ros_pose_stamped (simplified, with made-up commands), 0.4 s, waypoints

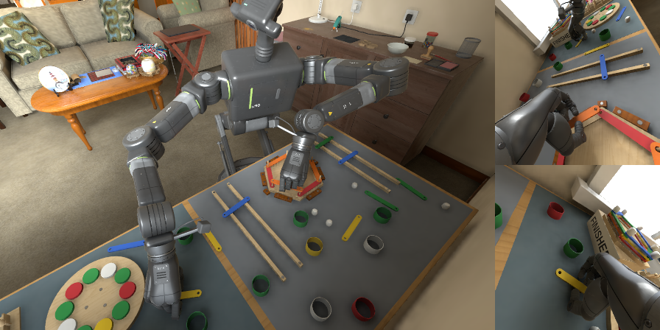R 706 -450 -4, 0 0 -100, 98 -19 0, 12, tips 18 27 106, 17 66 107, 6 43 74, -10 40 66, -22 39 60. L 498 -72 39, -4 -3 -100, -76 65 1, 4, tips 18 -33 106, 18 -59 108, 7 -45 64, -10 -42 58, -22 -42 52. Base. Camera 940 -333 637, -68 20 -70, 31 95 -3
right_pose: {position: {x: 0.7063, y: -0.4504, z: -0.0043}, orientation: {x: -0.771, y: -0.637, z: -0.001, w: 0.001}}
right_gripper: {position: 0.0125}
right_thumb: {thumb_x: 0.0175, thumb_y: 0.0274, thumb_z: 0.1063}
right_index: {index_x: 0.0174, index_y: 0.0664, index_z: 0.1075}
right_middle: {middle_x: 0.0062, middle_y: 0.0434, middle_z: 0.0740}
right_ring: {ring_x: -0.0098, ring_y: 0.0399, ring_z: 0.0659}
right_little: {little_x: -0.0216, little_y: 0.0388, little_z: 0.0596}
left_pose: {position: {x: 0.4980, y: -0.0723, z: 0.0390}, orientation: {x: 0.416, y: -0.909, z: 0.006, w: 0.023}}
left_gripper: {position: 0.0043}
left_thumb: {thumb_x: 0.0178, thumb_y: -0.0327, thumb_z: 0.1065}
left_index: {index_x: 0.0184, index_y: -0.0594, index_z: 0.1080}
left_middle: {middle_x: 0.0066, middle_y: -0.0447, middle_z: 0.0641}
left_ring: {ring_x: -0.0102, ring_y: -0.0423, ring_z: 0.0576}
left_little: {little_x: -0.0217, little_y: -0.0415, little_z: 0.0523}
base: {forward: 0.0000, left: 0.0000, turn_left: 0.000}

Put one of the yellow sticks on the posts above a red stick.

right_pose: {position: {x: 0.7057, y: -0.4506, z: -0.0057}, orientation: {x: -0.771, y: -0.637, z: 0.000, w: 0.002}}
right_gripper: {position: 0.0038}
right_thumb: {thumb_x: 0.0175, thumb_y: 0.0322, thumb_z: 0.1063}
right_index: {index_x: 0.0188, index_y: 0.0591, index_z: 0.1073}
right_middle: {middle_x: 0.0062, middle_y: 0.0437, middle_z: 0.0733}
right_ring: {ring_x: -0.0100, ring_y: 0.0406, ring_z: 0.0654}
right_little: {little_x: -0.0213, little_y: 0.0388, little_z: 0.0596}
left_pose: {position: {x: 0.4973, y: -0.0721, z: 0.0181}, orientation: {x: 0.416, y: -0.909, z: 0.002, w: 0.012}}
left_gripper: {position: 0.0009}
left_thumb: {thumb_x: 0.0176, thumb_y: -0.0348, thumb_z: 0.1053}
left_index: {index_x: 0.0188, index_y: -0.0570, index_z: 0.1070}
left_middle: {middle_x: 0.0066, middle_y: -0.0447, middle_z: 0.0640}
left_ring: {ring_x: -0.0105, ring_y: -0.0417, ring_z: 0.0572}
left_little: {little_x: -0.0211, little_y: -0.0407, little_z: 0.0529}
base: {forward: -0.0001, left: 0.0001, turn_left: 0.000}
